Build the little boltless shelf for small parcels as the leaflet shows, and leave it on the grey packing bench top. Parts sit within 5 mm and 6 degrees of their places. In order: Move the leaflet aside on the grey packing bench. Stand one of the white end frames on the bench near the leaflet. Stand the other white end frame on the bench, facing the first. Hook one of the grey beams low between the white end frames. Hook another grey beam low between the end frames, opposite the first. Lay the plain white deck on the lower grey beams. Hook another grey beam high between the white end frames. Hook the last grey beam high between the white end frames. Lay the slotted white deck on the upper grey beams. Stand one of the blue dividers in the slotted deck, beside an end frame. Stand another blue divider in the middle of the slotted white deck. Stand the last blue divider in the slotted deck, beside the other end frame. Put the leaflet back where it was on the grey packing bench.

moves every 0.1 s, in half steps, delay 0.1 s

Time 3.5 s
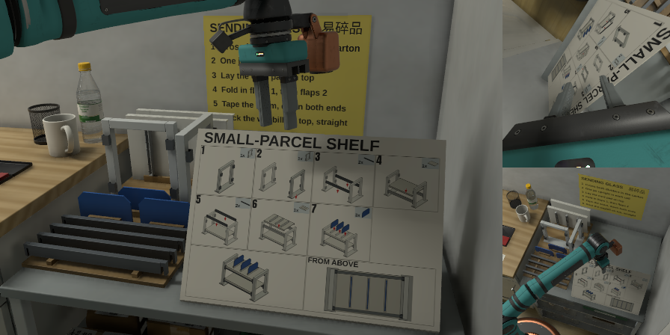C522 R506551433510599490439514578044

R544486535481548471500
R543484533480548471500
R544484533481548472500
R543484533480548470500
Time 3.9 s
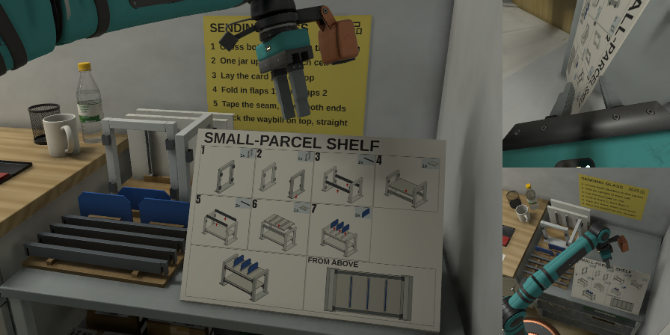C522 R515548440522593472472534590044

R541490530480548471500
R538496525479546473500
R532508516483542476500
R526520505485536479500
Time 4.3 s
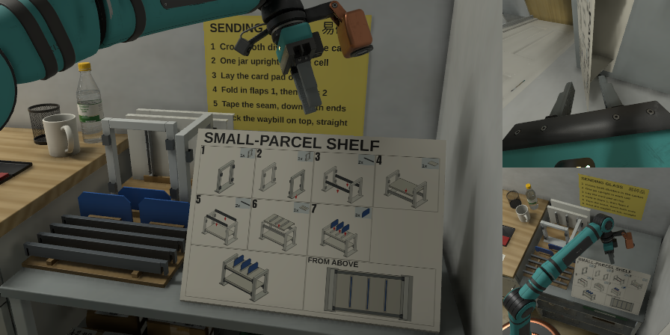C522 R522547444526586456501545589044

R516530493489526484500
R506532485493514491500
R500522486497506496500
hold
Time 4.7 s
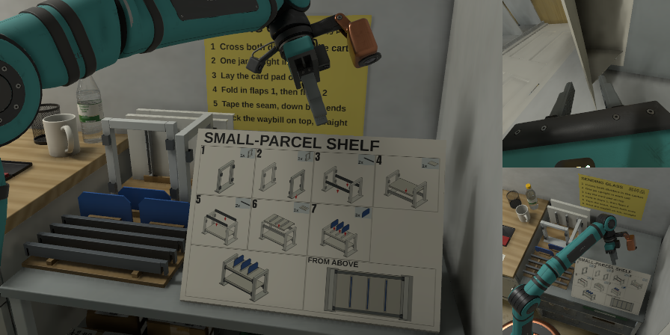C522 R525553444527580447518550585044

hold
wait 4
R498496498
R497496497
hold
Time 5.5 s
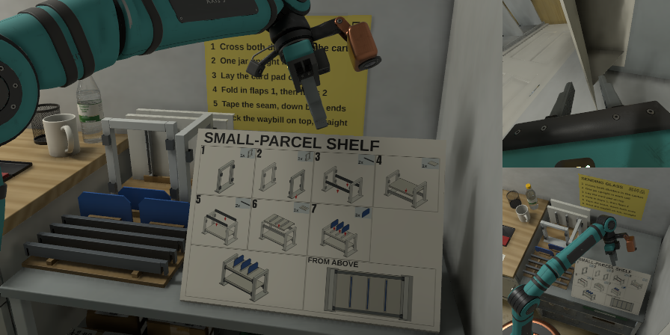C522 R525553443526580447518550585044

R497496497
hold
hold
R496518489
R493538479
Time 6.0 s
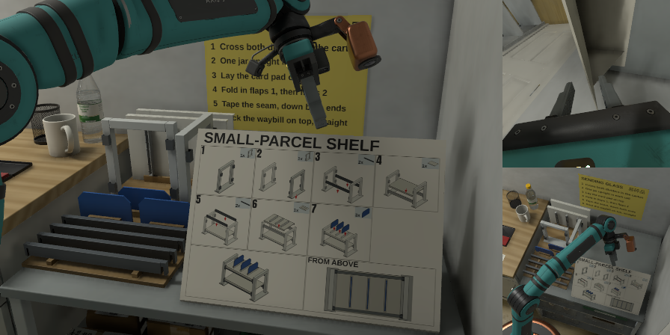C522 R525553443526580447518550585044

R491554467
R493556467
R492548471
R493534479
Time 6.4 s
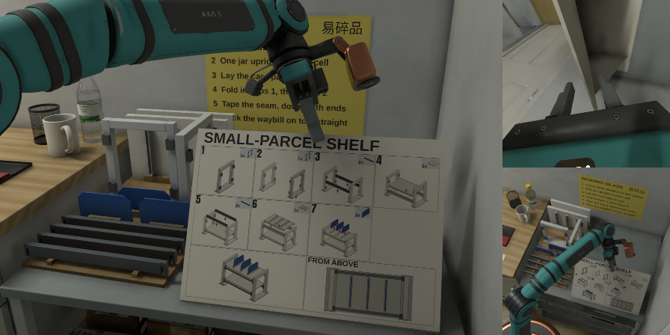C522 R524562438526580447519550585044

R495518489
hold
hold
hold
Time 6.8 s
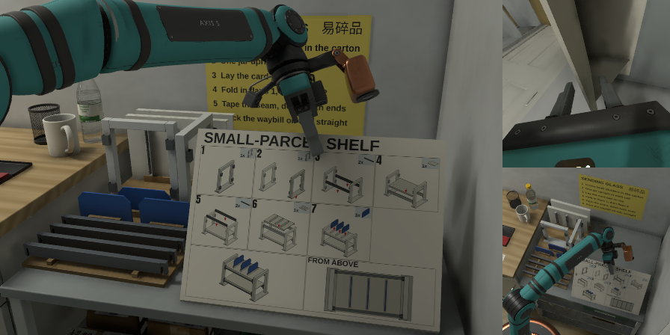C522 R523566436526580447518550585044

R498496498500500500460
R498496498500500500460
R498498498500500500464
R498498498
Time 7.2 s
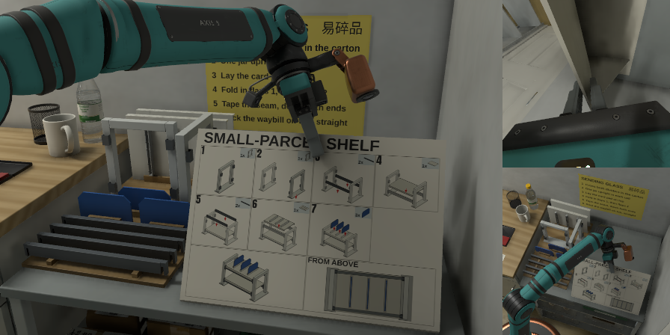C522 R523566436526580447518550585004

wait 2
R498486498
R498468498
R498456498
R500454498
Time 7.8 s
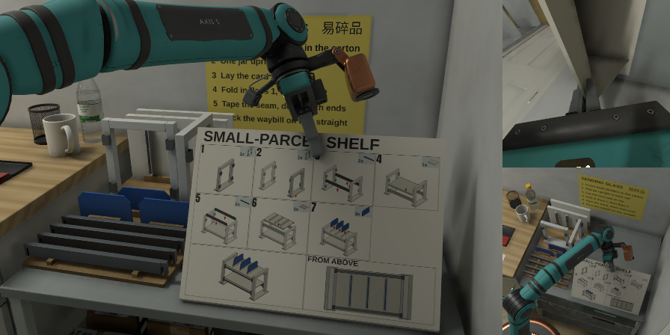C522 R523565436526581447518550585003

R500466500
hold
R498490498
hold
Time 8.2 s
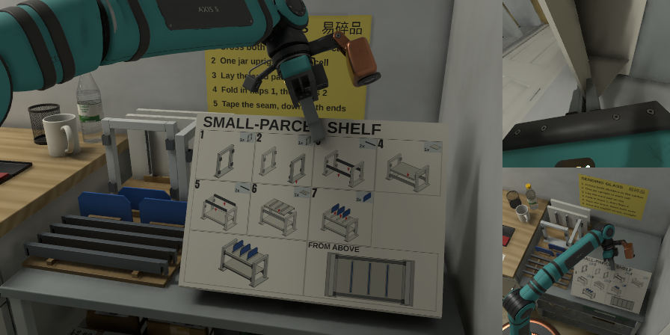C522 R523559436526581447518550585003

hold
R495472497498490500500
R490452494498476500500
R483448489498458498500
R479466483500448498500
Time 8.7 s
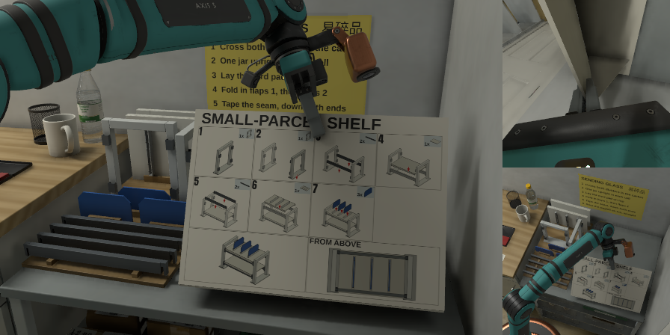C522 R523555436529580448514550585003

R480486480500440500500
R484496476500438502500
R490502473498438502500
R493504470498438502500
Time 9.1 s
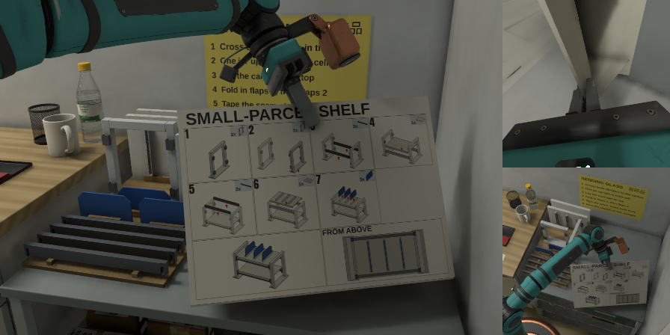C522 R520552432547580464480550584003

R503508468499438502500
R510510463499438502500
R524514458500438500500
R535516454498438499500
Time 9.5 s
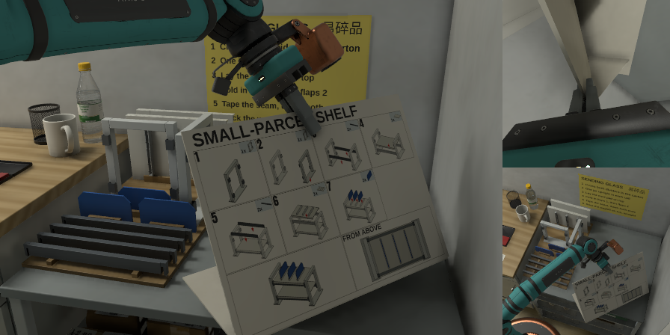C522 R521554427557580484449550570003

R549518449499438502500
R557518444499440501500
R570518441498440501500
R578516440497442499500
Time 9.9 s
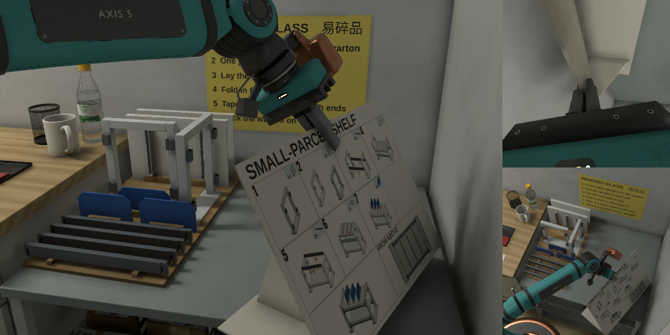C522 R528557420559581505428550549003

R573520446497450499500
R560528457497460499500
R535532471497476499500
R515532486
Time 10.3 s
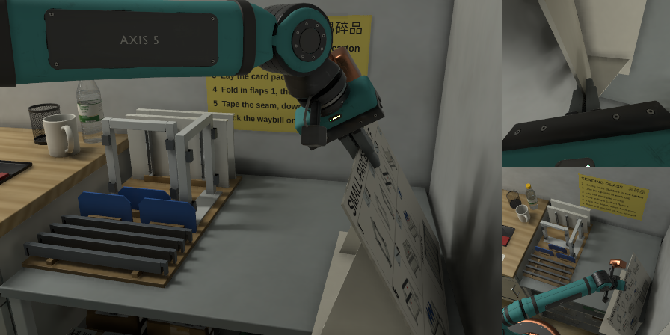C522 R541561411554580524416550524003

R499522496
R496510501500500500540
R496500499500500500540
R498498498498500500540
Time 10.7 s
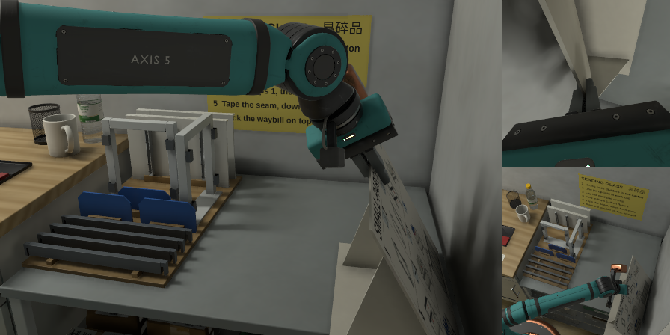C522 R543566409553580526416550520015

hold
hold
hold
hold
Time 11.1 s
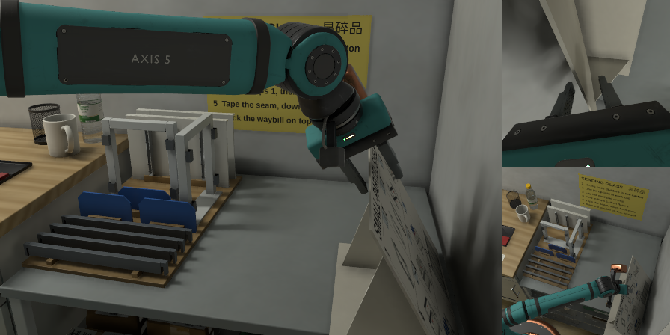C522 R543566409553581526415550519044

hold
R482468504
R461440511500498500506
R431420532496490501500
R408430557493482504500
R392454583487470505500
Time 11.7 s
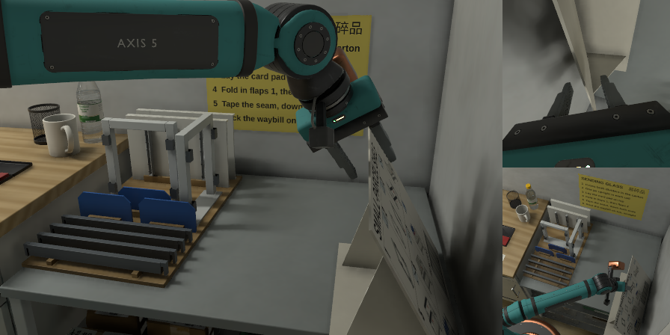C522 R535557412552581526415550516050

R384480600483462507500
R381496607481456508500
R381500611480456511500
R381498611481456511500
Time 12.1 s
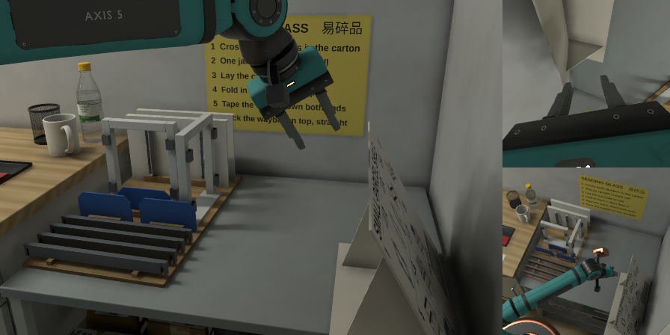C522 R518553427545585528412548495050

R382498611480456511500
R379500611479454510500
R379500610480454511500
R380500610481454510500
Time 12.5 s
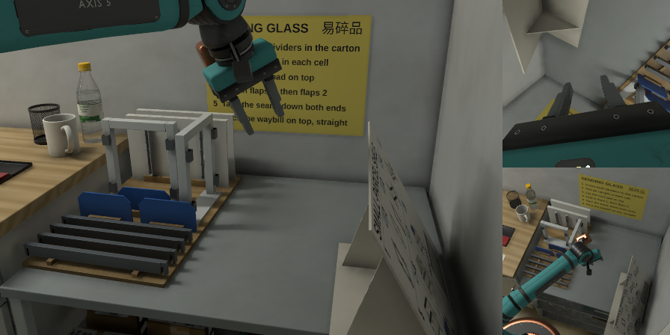C522 R498553446533591527415540467050

R382500609481456511500
R381500609480456511500
R382500608480456511500
R381500607480456512500
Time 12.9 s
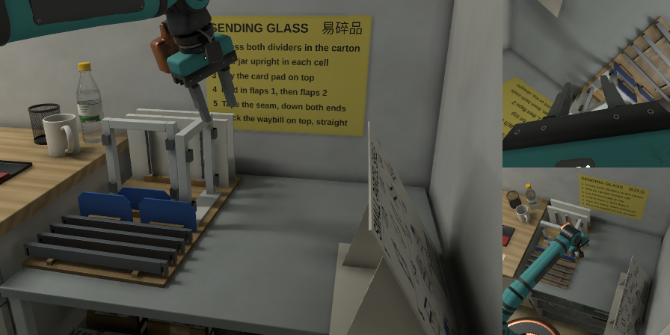C522 R478553465521595523425531441050

R381498608481456512500
R381498607480454511500
R382500608479454509500
R382502606480454510500
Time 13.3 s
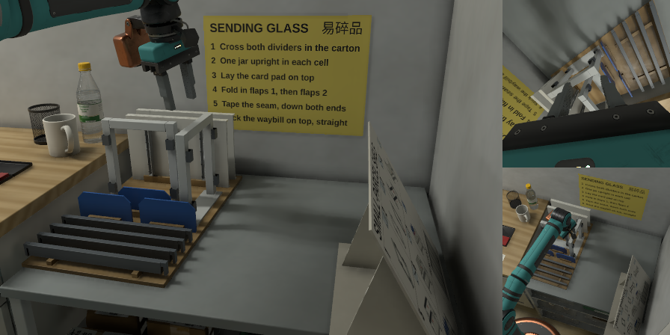C522 R457553484510598515442518420050

R386508605480458510500
R399524591483462511500
R415540575486468508500
R445550548491478505500
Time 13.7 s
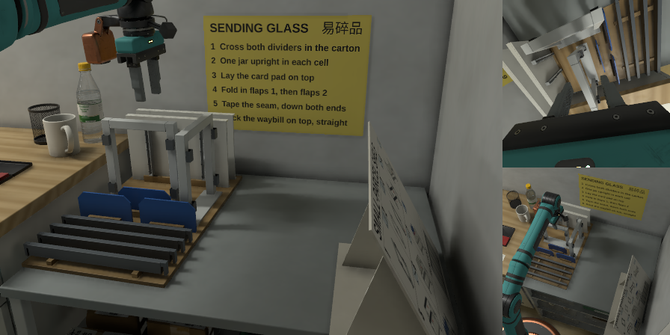C522 R437554502503600504465505407050

R471546526495488504500
R490530507
hold
hold
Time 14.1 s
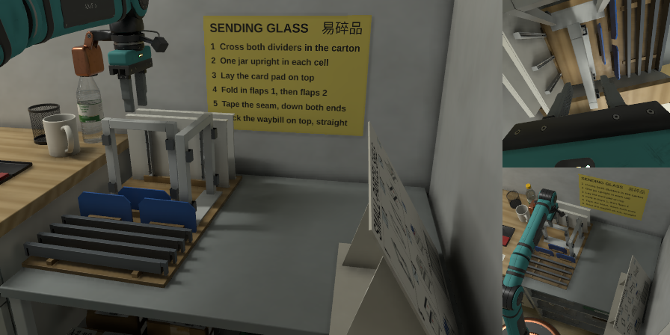C522 R430563509500600500474500403050

hold
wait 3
R503498497
hold
hold
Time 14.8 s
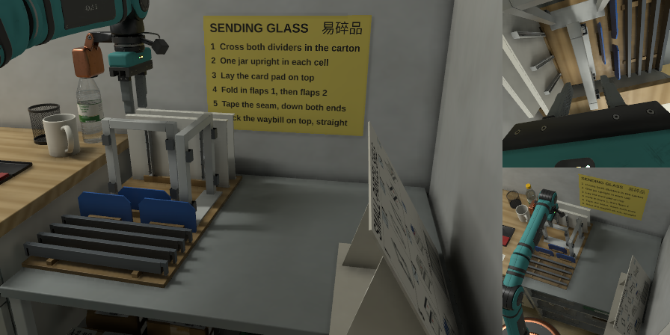C522 R430563509500600500474500403050

hold
R499496496
hold
R501514496
R501544496
R501566496
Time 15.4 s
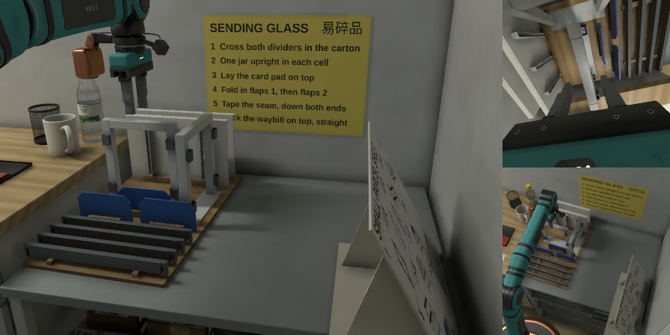C522 R430564509500600500474500403050

R501564496
R501544496
R501522496
hold
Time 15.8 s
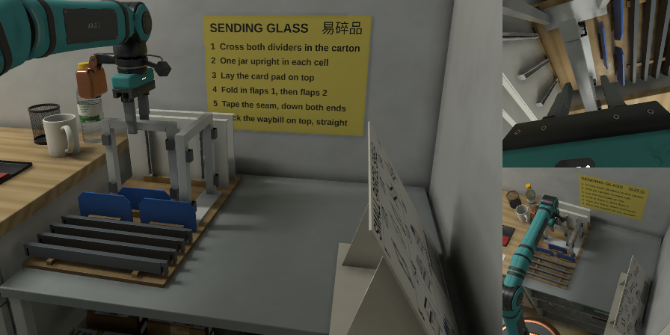C522 R430575509500600500474500403050

hold
hold
R499496498500500500460
R499498498500500500460
R499498498500500500460
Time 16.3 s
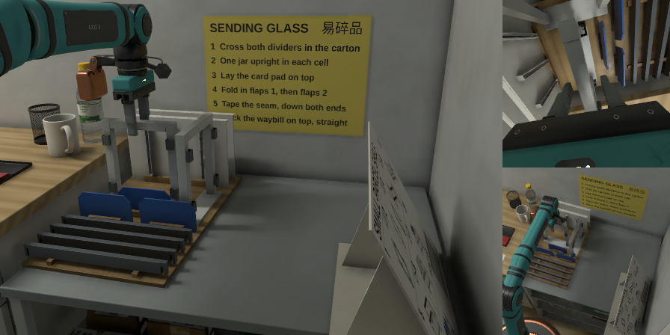C522 R430575509500600500474500403040

R499498496500500500471
hold
hold
R501486498
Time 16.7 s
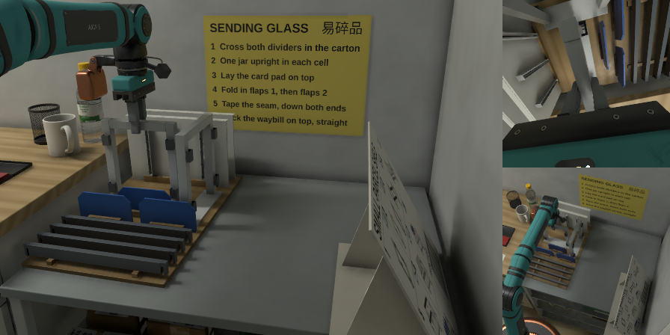C522 R430575509500600500474500403020

R501468498
R501460498
R499466496
R499478496
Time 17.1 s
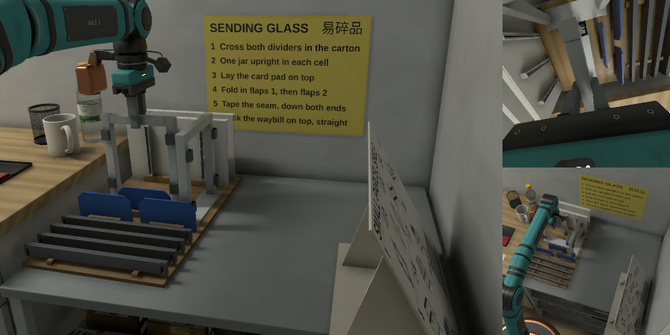C522 R430571509500600499474499403020

hold
hold
hold
R499458496
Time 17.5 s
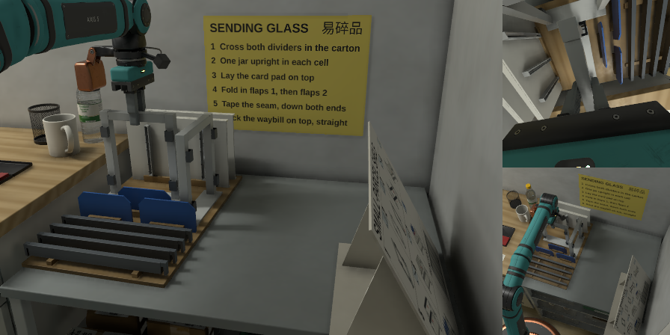C522 R430570509500600500474500403020

R497424490
R495400458500506500500
R495408419500512500500
R493436375500520500500
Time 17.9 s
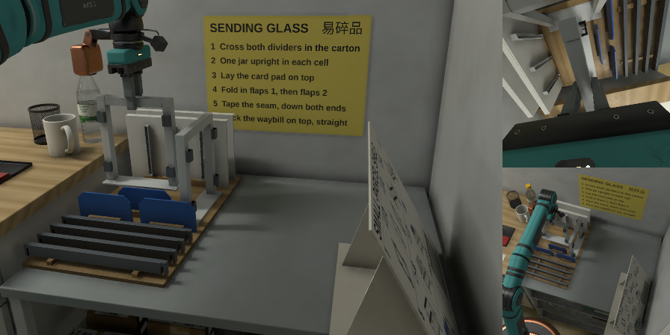C522 R430559506500600499473499404020

R494464352502524499500
R498488341502530499500
R508494339500534500500
R524494342500542500500
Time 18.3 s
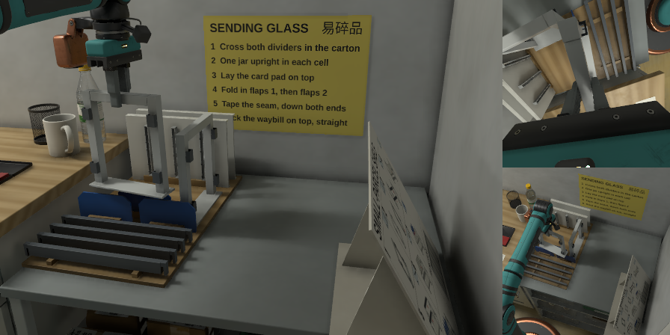C522 R429554480500600500458500409020

R543494347500550500500
R571494367500562500500
R599494393500570500500
R628494435499574498500
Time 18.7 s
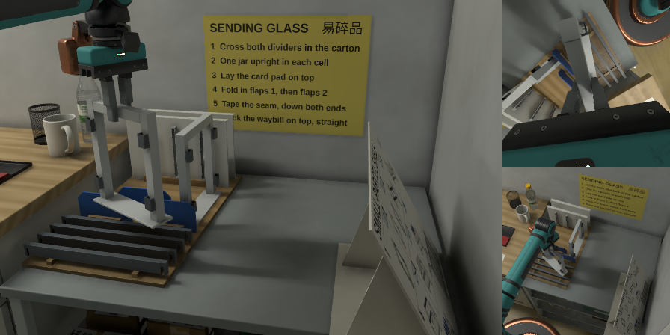C522 R437553455499600500432499427020

R646496471499572499500
R656494506498566499500
R659496527500560500500
R657494542501554498500
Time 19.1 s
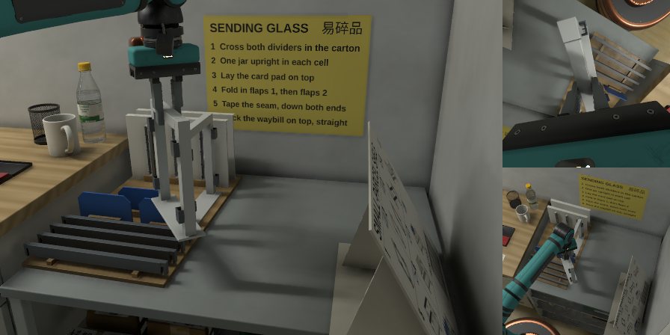C522 R462553450499600499407499462020

R654496551501548498500
R652494560501542498500
R650496566500538500500
R651496568500534500500
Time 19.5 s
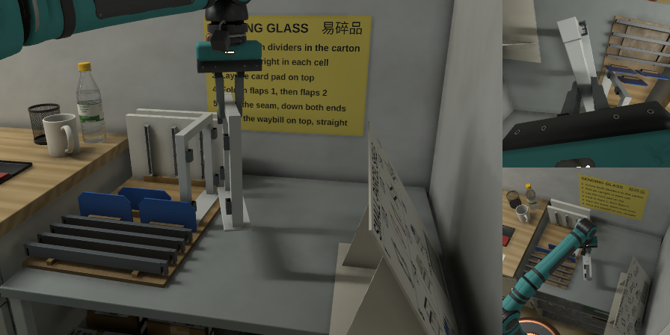C522 R488553459499600500400499491020

R650496569500530500500
R649496570500526498500
R646498570500522498500
R647498570500518498500
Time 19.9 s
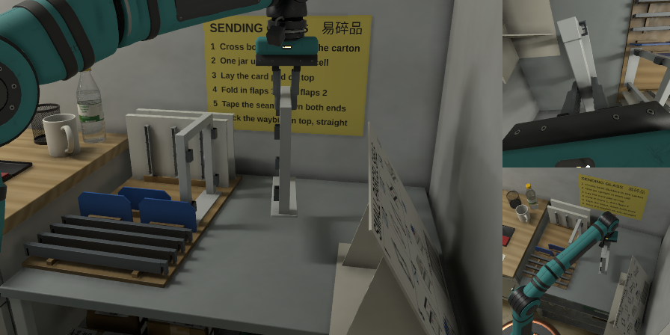C522 R514553471499600500400499509020

R646500569500514500500
R644500568500512500500
R639500564500510500500
R621500554
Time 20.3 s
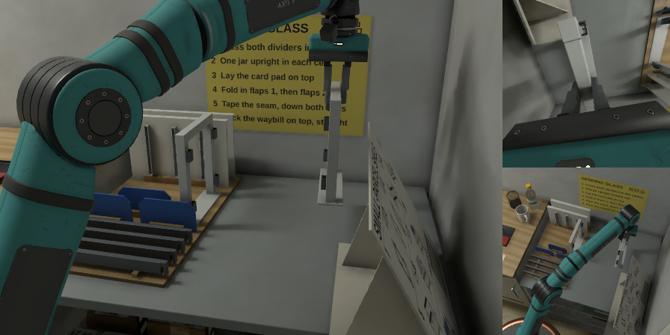C522 R540554483499600500402499518020

R602500544500504498500
R585500538502504498500
R574512534
R568544533500504500500
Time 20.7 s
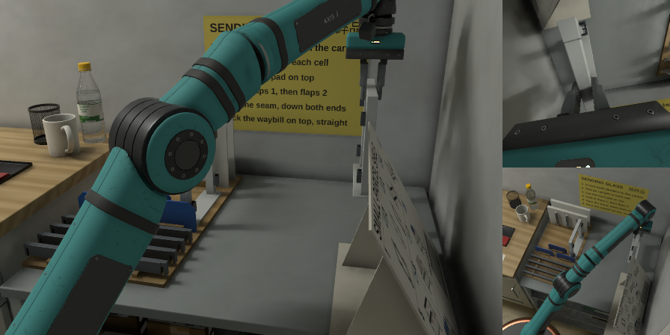C522 R560555492500600500402500521020

R552574524
R530590514
R507584503
R495566497
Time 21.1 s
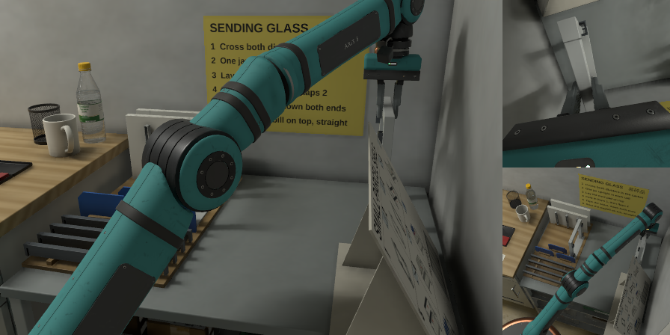C522 R568568495499600500403499522020

R493546497
R496528499
R496512499
R495502497
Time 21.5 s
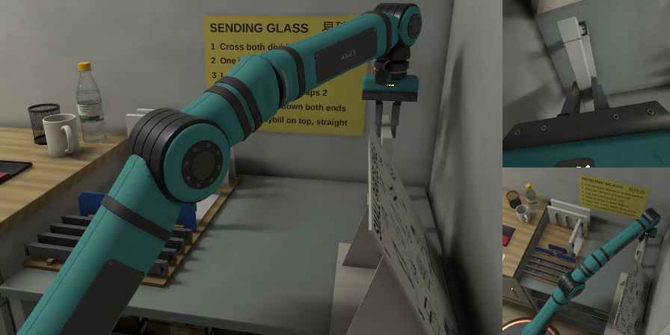C522 R568577495499600500403499522020

R496500499500500500530
hold
hold
hold
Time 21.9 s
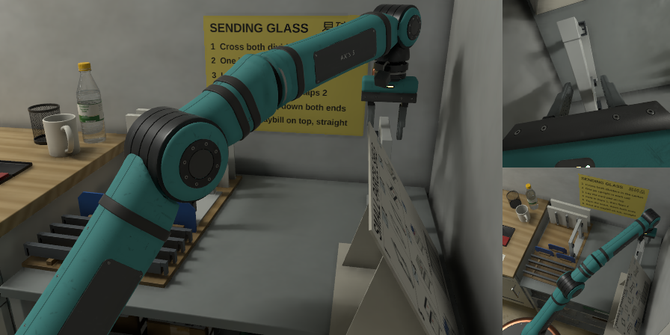C522 R567577495499600500403499522050

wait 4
R496496499
hold
hold
R494464499
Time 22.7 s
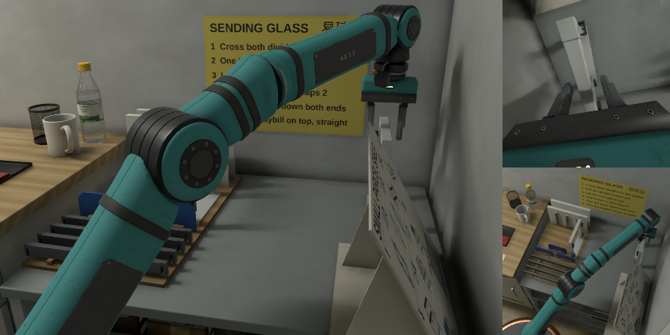C522 R567577495499600500403499522050

R486434501
R447420502
R400434504
R362452505500502500500
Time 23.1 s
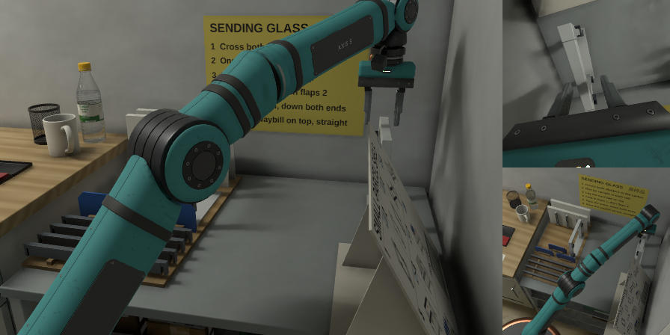C522 R563568496499600500403499522050

R346464508
R344476509
R344478510502502500500
R343476506
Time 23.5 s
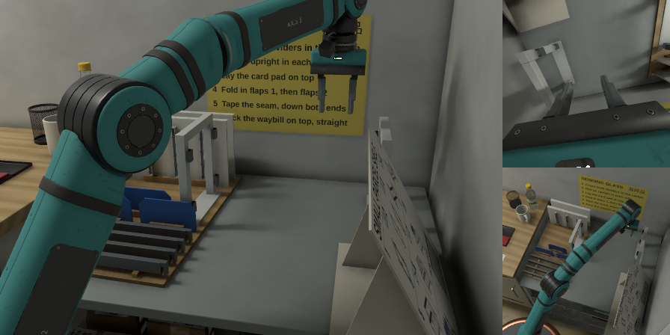C522 R537562497499600499403500523050

R343476507
R343478507
R344478509
R345476507500502500500
